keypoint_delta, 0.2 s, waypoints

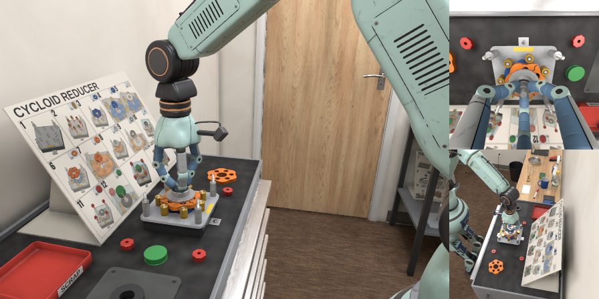R -94 332 642, 0 100 0, -69 0 -72, 15, tips 0 -16 146, 13 8 146, -14 8 146. Base. Camera 1380, 0 37 93, 100 0 0

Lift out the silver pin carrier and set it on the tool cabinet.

R500498500490501489511501511t500510496i489493495m512493494
